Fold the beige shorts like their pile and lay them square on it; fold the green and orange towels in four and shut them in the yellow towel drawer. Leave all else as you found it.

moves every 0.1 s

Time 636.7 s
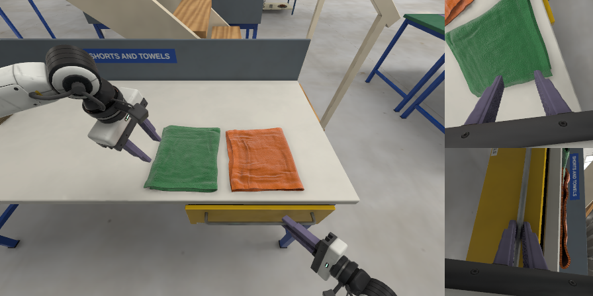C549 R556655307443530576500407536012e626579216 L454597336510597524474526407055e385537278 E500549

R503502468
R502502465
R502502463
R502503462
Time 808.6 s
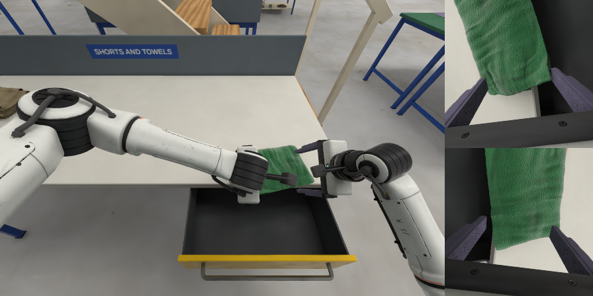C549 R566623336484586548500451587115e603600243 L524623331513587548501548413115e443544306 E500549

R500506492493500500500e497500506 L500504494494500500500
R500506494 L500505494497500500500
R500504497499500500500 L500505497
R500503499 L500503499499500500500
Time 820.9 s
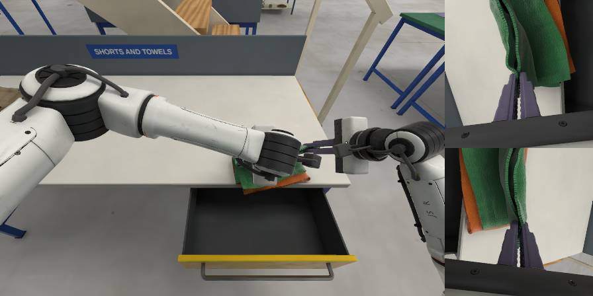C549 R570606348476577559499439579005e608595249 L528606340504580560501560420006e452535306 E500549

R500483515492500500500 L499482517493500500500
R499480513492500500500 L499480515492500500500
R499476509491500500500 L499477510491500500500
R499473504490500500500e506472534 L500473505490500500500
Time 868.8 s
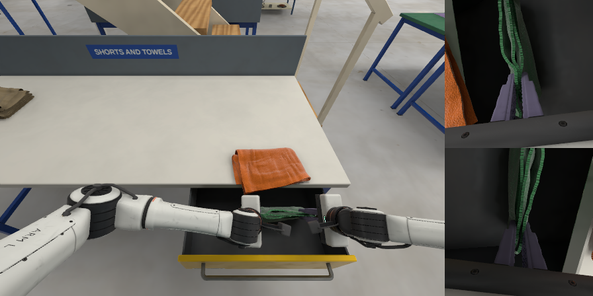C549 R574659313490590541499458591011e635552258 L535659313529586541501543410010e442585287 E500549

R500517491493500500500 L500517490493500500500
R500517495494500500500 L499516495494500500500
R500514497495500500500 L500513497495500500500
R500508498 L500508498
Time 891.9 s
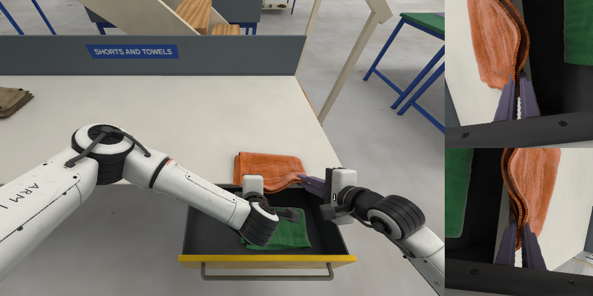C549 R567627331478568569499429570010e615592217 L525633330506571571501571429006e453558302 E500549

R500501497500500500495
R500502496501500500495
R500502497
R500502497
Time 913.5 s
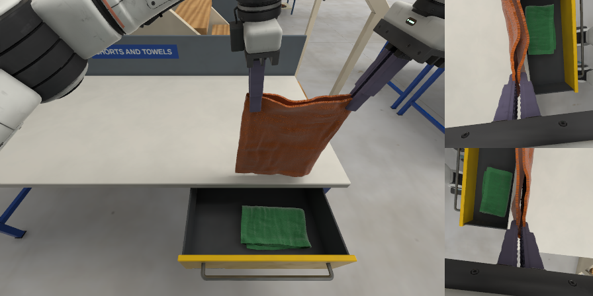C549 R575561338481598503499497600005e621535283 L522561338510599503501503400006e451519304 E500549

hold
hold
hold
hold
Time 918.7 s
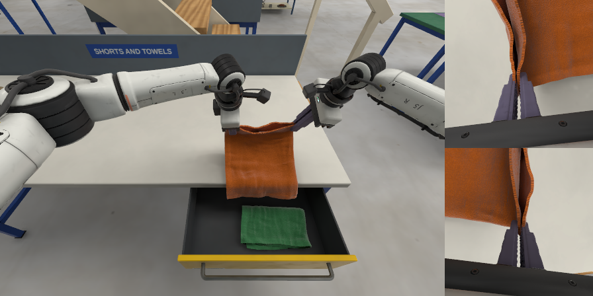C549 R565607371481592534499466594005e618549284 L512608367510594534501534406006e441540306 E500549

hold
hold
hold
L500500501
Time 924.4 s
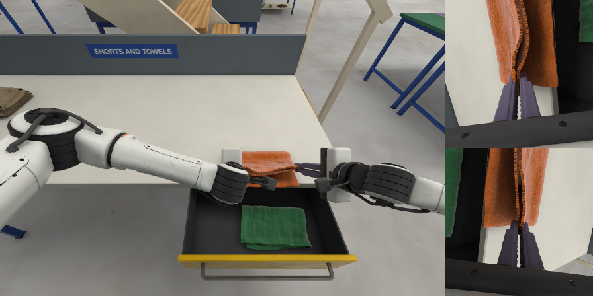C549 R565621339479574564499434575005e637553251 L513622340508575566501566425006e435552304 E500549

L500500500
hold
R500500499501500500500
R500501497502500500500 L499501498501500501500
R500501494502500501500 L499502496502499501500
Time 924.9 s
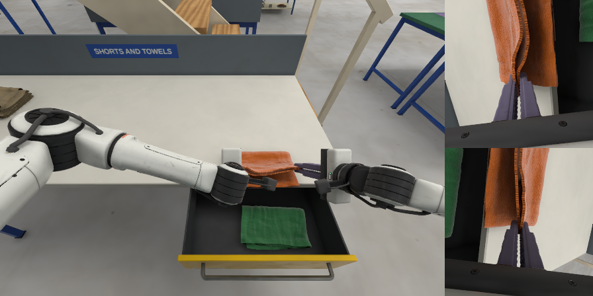C549 R565622339479573565499433574005e637553251 L513622339508575566500566425006e435552304 E500549

R500502493502500501500 L500503494503499501500
R500504493503499501500 L500504494503499501500
R499506493503499501500 L500506494503500500500
R497508494502499500500e498513490 L499507495502500500500
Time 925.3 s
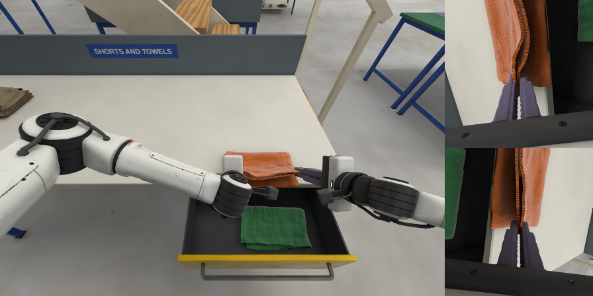C549 R565623336477570568500430572005e638552248 L513624337507572569501569428006e437554303 E500549

R494508496502499500500e495526484 L499508496502500500500
R496508496502499500500e492533478 L500508497
R503508496502501500500e491532473 L501507497502500500500
R505509497502501500500e490530473 L500508497
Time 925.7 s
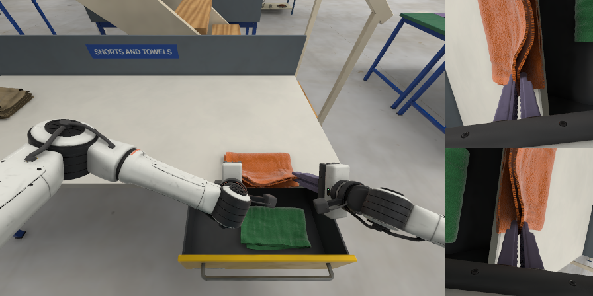C549 R564627334476569569499429570005e635565239 L512628335506571570501571429006e438557302 E500549

R504509498502501500500e489527476 L500508497502500500500
R502508498502501500500e488523481 L500507498e505500500
R501506498e490517486 L500505499501500500500e505496501
Re494509493 L500503499e503497501
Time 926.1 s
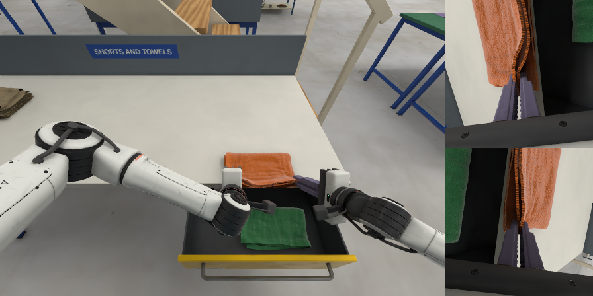C549 R565631333477567571500427569005e631575230 L512631334506569572501572430006e440557302 E500549

R500501500
hold
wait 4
R499500499
hold
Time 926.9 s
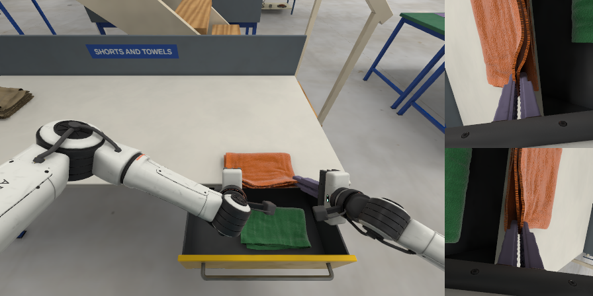C549 R565631333477567571500427569005e630575230 L513631334506570572501572430006e440557302 E500549

hold
R500499501500499500522 L500499501500500500521
R500498501499499501540 L500498501499500500540
R500497500498499501540 L500497500499500500540
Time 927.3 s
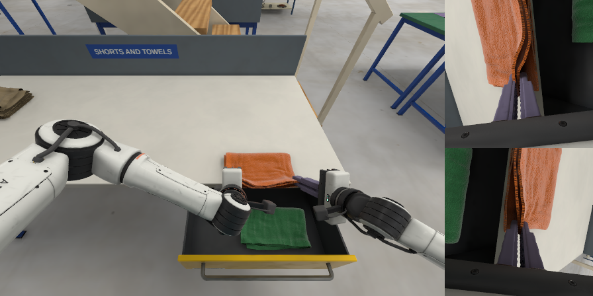C549 R565631333476567570500428569008e631574230 L513631334506570571501571430006e440557303 E500549

R500495499499500500540 L499496498499500500540
R500495497499500500532 L499496495499500500540
R500497494498500500519 L500497492498500500525
R499498493 L501498491
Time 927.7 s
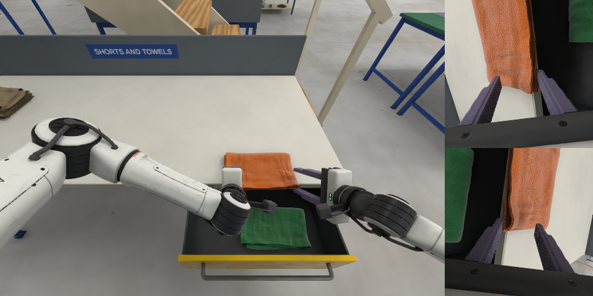C549 R565629331476569568499429571065e632572231 L512630332507572570501570428065e439556303 E500549

R498499494500500500505 L501498491500500500505
R497500495 L501499491
R496500496 L501499492
R497500497 L501500495
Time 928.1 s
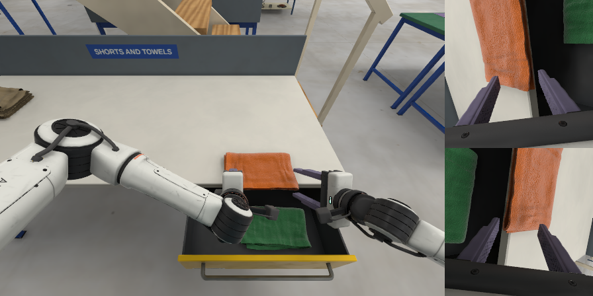C549 R564629329476569568500429571070e632572230 L513629329507572570501570428070e440557303 E500549

hold
hold
hold
R498503500500500500503 L501502500500500500504
R495505500500500500507 L501505500500500500508
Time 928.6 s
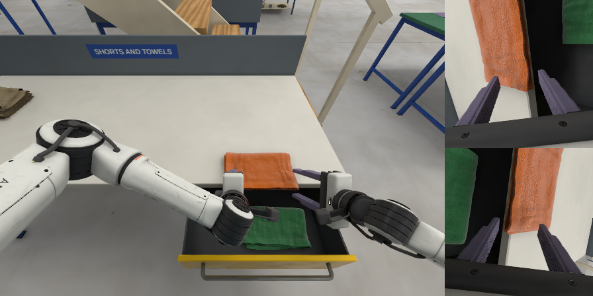C549 R563629329476569568499429571070e632573230 L513629328506572570501570428070e441557303 E500549

R492507501 L501507501
R492508501500500500512 L501508502500500500512
R493509502e489516498 L502508503
R493510504500500500505e485520496 L502509504500500500505
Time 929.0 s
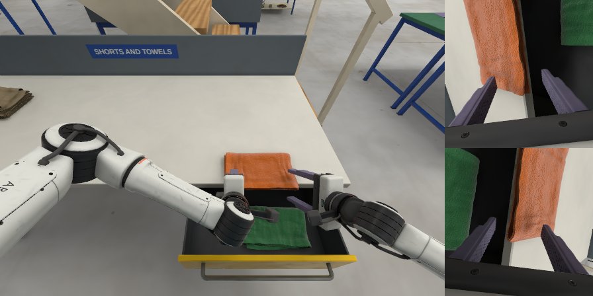C549 R560632329476569568499429571082e628579229 L514632329506572570501570428082e442559302 E500549

R492511506e483522496 L502511507
R492511509500500500503e482521499 L501511509500500500503
R494508512e485516505 L501508512
R495504515 L501504515
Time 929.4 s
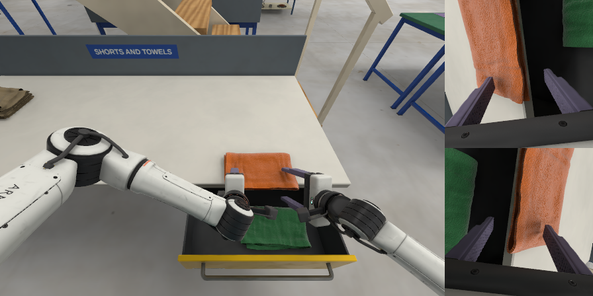C549 R557637333476569568499429571090e621587229 L514637333506572570501570428090e442560302 E500549

R498501516 L501500517
R500499516500500500490 L500498518500500500490
R501496510 L499496511
R500493503500500500475 L500494503500500500475
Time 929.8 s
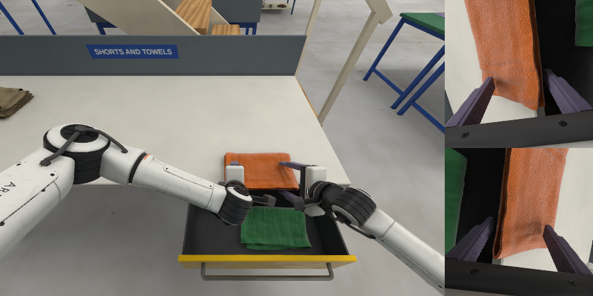C549 R556637339476569568500430571090e619589234 L514637339506572569501570428090e442559302 E500549

R500490499 L500491499
R500489497500500500460 L500489498500500500464
R500487498501500500470 L500486501
R501483503 L500484505
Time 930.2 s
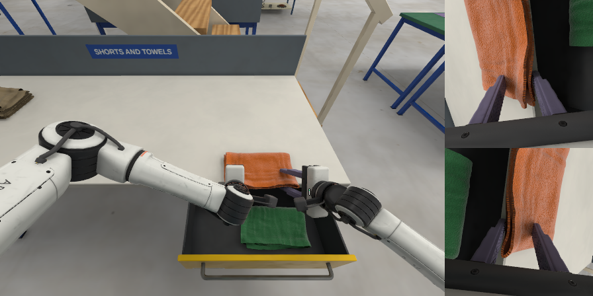C549 R556634336476571567499431573048e620588234 L514634336506573568500568426048e441557303 E500549

L500489505
hold
R499500500
hold
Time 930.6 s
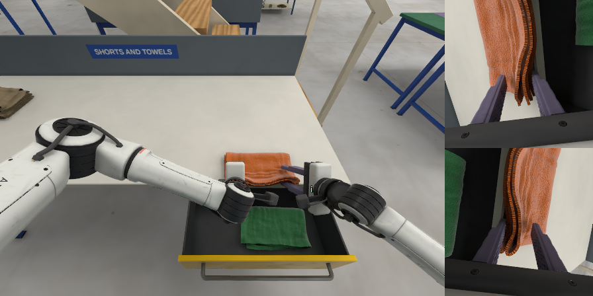C549 R556631338476569568499430571045e621587234 L514631338506572569501569428045e441556303 E500549

hold
hold
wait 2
R500501499500500500480 L500501499500500500480
R500501498500500500464 L500502498500500500464
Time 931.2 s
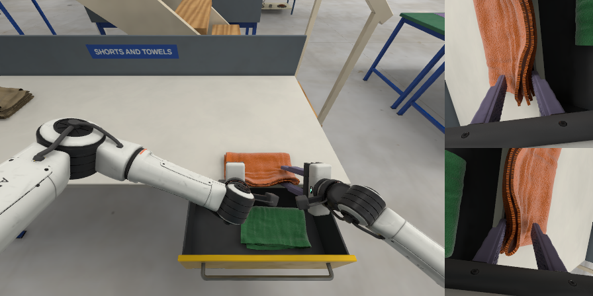C549 R556631337476569568499430571045e621587234 L514632337506572569501569428045e441556303 E500549

R500501497 L500502497
R500502497500500500460 L500502496500500500460
R500503496500500500460 L500502495500500500465
R500503495500500500469 L500503495
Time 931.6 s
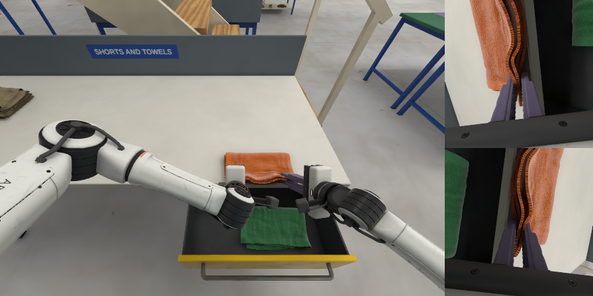C549 R556632336476569568499430571010e621587233 L515632336506572569501569428011e441557303 E500549

R501503495 L499503495
R501503496 L499503496
R500502497
hold
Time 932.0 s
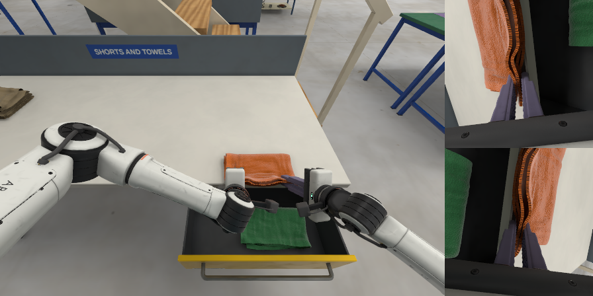C549 R556633334476569568499429571010e621587231 L514633334506572570501570428011e442558302 E500549

R500500500 L500500500
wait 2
R500493501497500500500 L500493500497500500500
R500485501494500500500 L500485500494500500500
R500481501492500500500 L500481500492500500500
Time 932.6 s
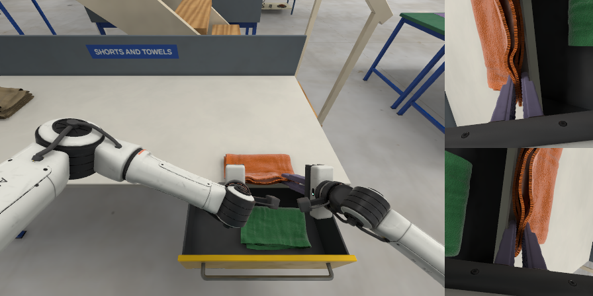C549 R556630334476572565500433574010e622586234 L514630334506575566501566425011e440556303 E500549

R500480499491500500500 L501480498491500500500
R501478495490500500500 L501478495490500500500
R502476490489500500500 L501476491490500500500
R503475483488500499500 L503475483489501499500
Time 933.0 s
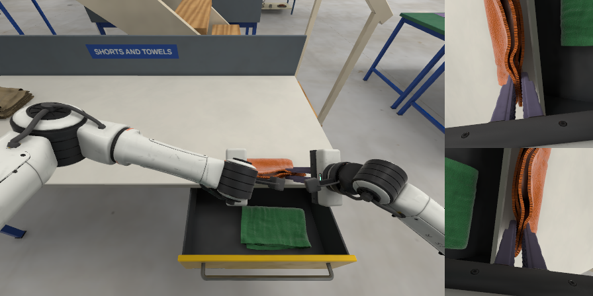C549 R557620332476580555500444583010e624582243 L515621332507583555501555417010e438549304 E500549

R505477476488500499500 L505477477488501499500
R509486470488500499500 L509486473488500500500
R513497468489500499500 L513497470489500500500
R515506469490500500500 L515505473491500500500
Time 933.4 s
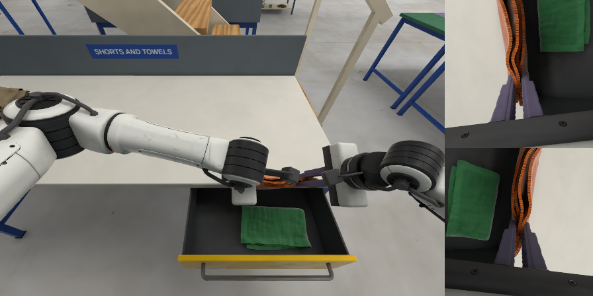C549 R560614320477589541499458591010e629575244 L519614321508591541501541409010e439546305 E500549

R515512474493500500500 L515511478493500500500
R515520485e510488477 L515520488497500500500
R513528495500500500500 L514529496501500500500
R512533501502500500500 L512533501503500500500
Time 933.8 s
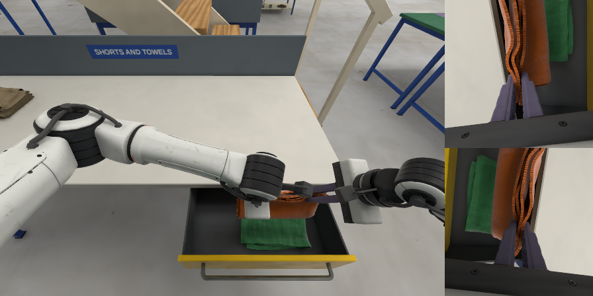C549 R567622313477591536499463593010e634570235 L525623315508593537501537407010e447551304 E500549

R511533504503500500500 L511533503503500499500
R510530505503500500500 L508529505503501499500
R508526506503500500500 L506525506503501499500
R505522507503501500500 L505522507503500500500
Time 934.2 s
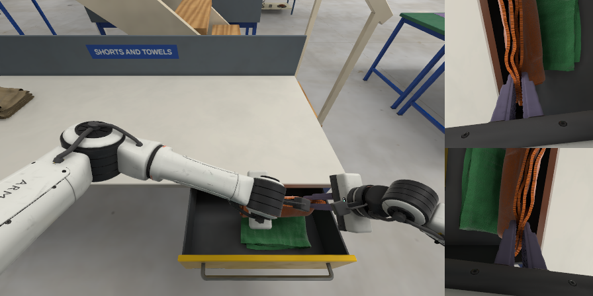C549 R570634315477589540499459591010e633571230 L529635317508591540500541409010e451558302 E500549

R504520507503500500500 L504520508503500500500
R504518508503500499500 L503518508503500500500
R502515508503500500500 L502516507
R501509505 L501510504501500500500
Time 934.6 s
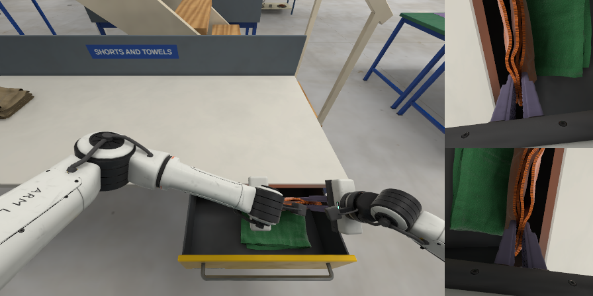C549 R572644319477587544499455589010e631575228 L530644320508589544501544410011e454562300 E500549

hold
hold
hold
L500499501501500500500
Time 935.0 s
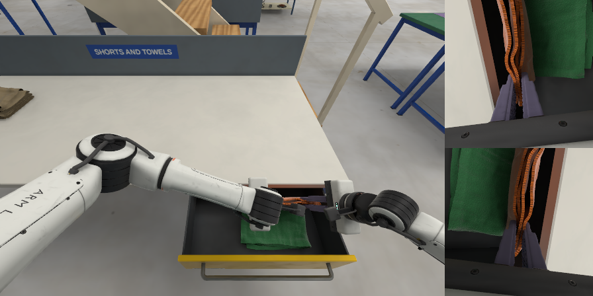C549 R572644319477587544499454589010e630575228 L530645321508589545501545411011e454562300 E500549

hold
R500500500501500500500 L500500500
hold
hold
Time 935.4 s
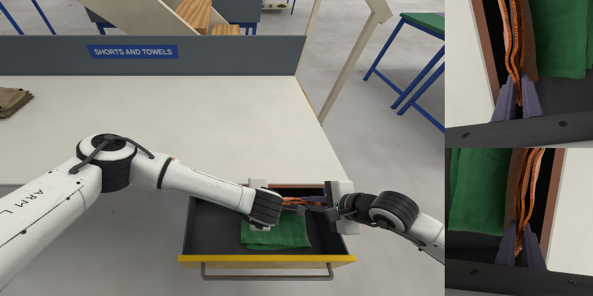C549 R572645319477586545499454589010e630575228 L530645321508589545501546411011e454562300 E500549

hold
hold
hold
hold
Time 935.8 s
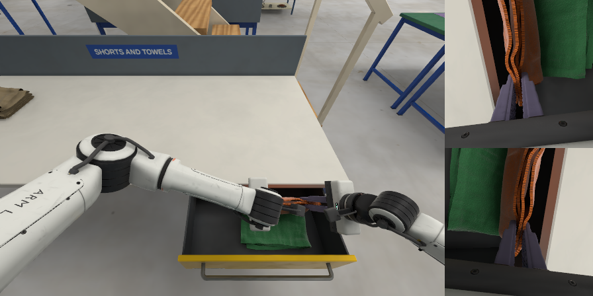C549 R572645319477586545499454589010e630575228 L530645321508589545500545411011e454562300 E500549

hold
hold
hold
hold
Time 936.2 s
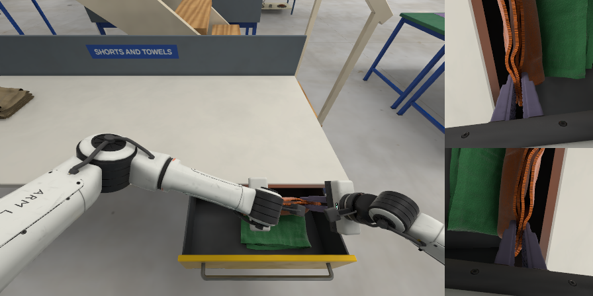C549 R572645319477586545499454589010e630575228 L530645321508589545500545411011e454562300 E500549

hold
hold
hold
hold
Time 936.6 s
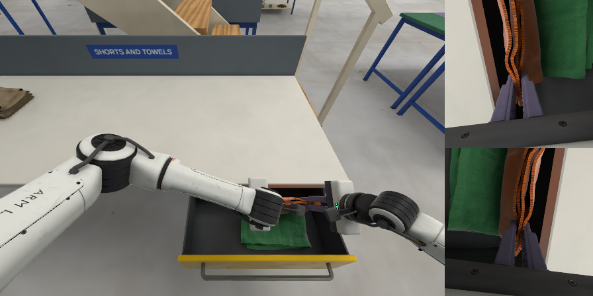C549 R572645319477586545499454589010e630575228 L530645321508589545500545411011e454562300 E500549

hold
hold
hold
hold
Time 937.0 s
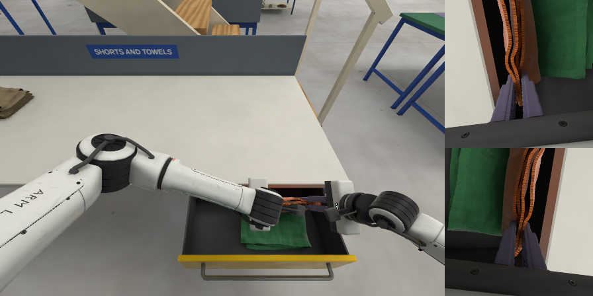C549 R572645319477586545499454589010e630575228 L530645321508589545501545411011e454562300 E500549

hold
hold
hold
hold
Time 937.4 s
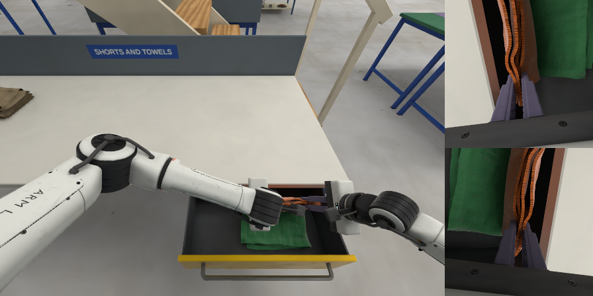C549 R572645319477586545499454589010e630575228 L530645321508589545501545411011e454562300 E500549

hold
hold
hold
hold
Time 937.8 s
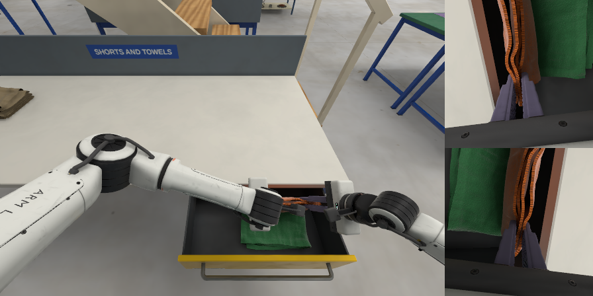C549 R572645319477586545499454589010e630575228 L530645321508589545501545411011e454562300 E500549

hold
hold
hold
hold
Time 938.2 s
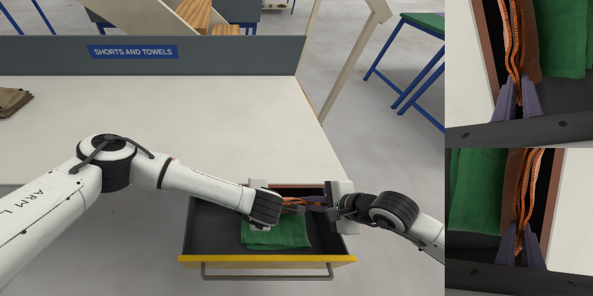C549 R572645319477586545499454589010e630575228 L530645321508589545500545411011e454562300 E500549

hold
R500500501 L500500501
R500500505502500499500 L500500507502500500500
R500501508504500499500 L500501512504500500500
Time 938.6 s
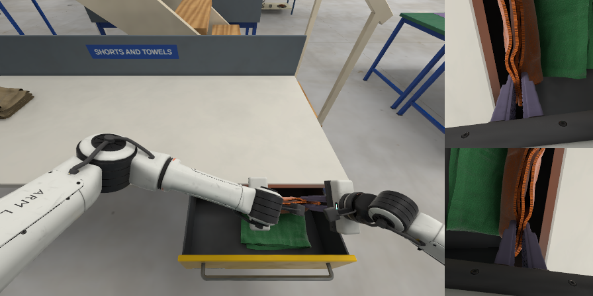C549 R572645320477586546499453588010e630576228 L530645322508588546501546411011e454562300 E500549

R501503507505500500500 L500504511505500500500
R501507504504500500500 L500507507504500500500
R500511500501500500500 L500511501501500500500
R499515494498500500500 L500515495498500500500
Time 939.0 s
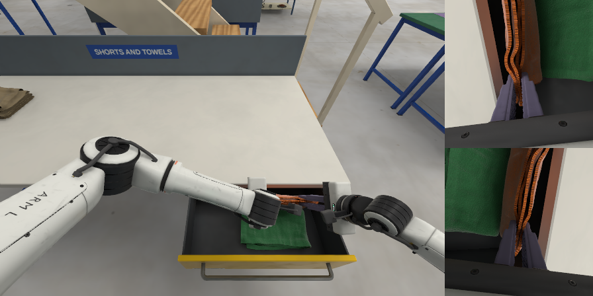C549 R572648322477584549499449586010e629578227 L530648325508586550501550413011e455564299 E500549

R500515487496500500500 L500515487496500500500
R501513481494500500500 L500513481494500500500
R501513479493500500500 L500513478493500500500
R500515479492500500500 L500515479492500500500
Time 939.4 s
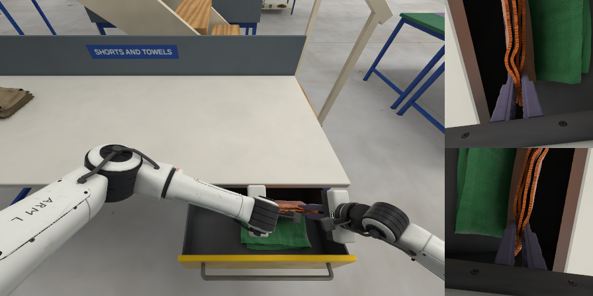C549 R572654315477588543499456590010e629577226 L531654318508590543501543410010e455567298 E500549

R500517480490500500500 L500516481490500500500
R500517482489500500500 L500516483490500500500
R500516485490500500500 L499516485490500500500
R500515486490500500500 L500516486490500500500
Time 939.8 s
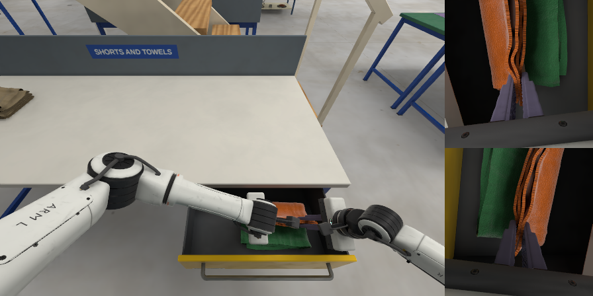C549 R572661307477593530499469595010e628578227 L531661310508595530501530405010e455571296 E500549

R500515488490500500500 L500514488490500500500
R500513490490500500500 L500513490491500500500
R500512492491500500500 L499512492492500500500
R501510493492500499500 L500510493493500499500
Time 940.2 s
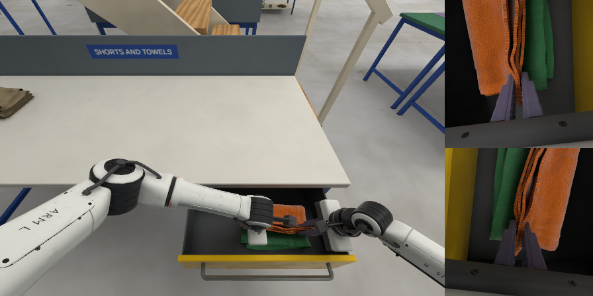C549 R572667303477596517499482598010e626581230 L531667306508598518501518402010e455574294 E500549

R500506495 L500506495495500500500
R500502498498500500500
L501500499499500500500
hold
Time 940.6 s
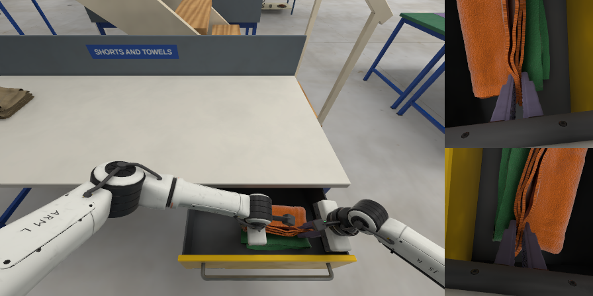C549 R572668302477596513499486599010e625582231 L531669305508599514501514401010e455574294 E500549

L500500500
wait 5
R500500499499500500526 L500500500499500500526
R500500498 L500500498
R500500497497500500500 L500500497497500500500
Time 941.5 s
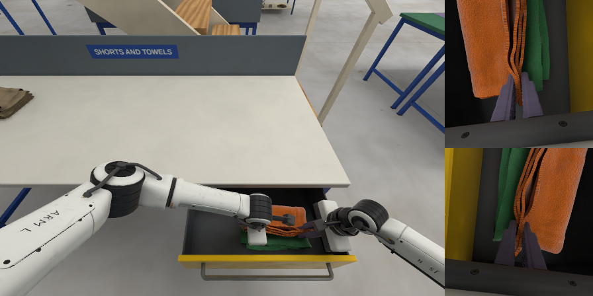C549 R572668301477597513499487599012e626582231 L531669304509599513501513401010e455574294 E500549

R500500495496500500500 L499501495495500500500
R500500495495500500500 L500500495495500500500
R500500494494500500500 L500500493495500500500
R499500493494500500500 L500500491494500500500
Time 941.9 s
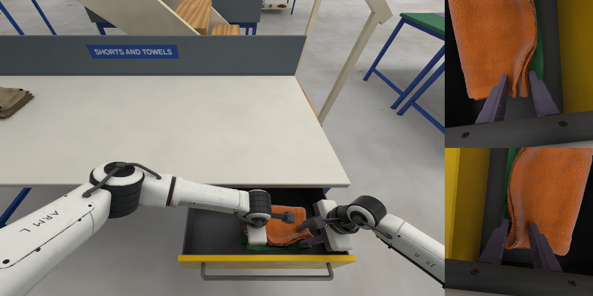C549 R572668299478597505499495600036e625583233 L531669302509599506501505400036e455575294 E500549

R500500492494500500500 L500500490494500500500
R500500491493500500500 L500500489493500500500
R500499491494500500500 L500500488494500500500
R500499491495500500500 L499499488495500500500
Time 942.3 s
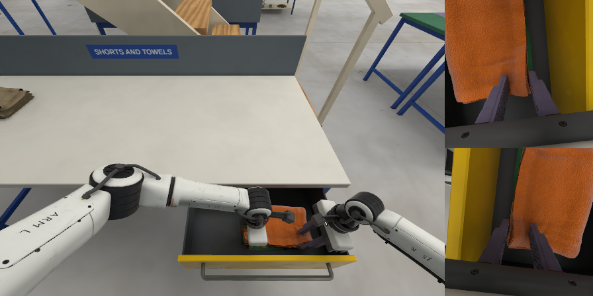C549 R573668295478597496499504600036e625583235 L531669297509600496501496400036e455575293 E500549

R500498490495500500500 L500498488495500500500
R500497492495500500500 L500497489495500500500
R500495494 L500495491
R500493497 L500493493
